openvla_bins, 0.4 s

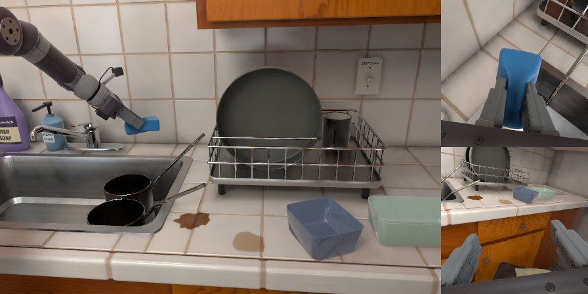R -239 247 384, 68 -23 70, 69 -12 -71, 94. L -252 -76 1109, 66 50 56, 41 39 -82, 25. Camera 472, -3 -93 -37

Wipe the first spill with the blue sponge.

128 128 128 128 128 128 255 145 140 88 127 117 125 67
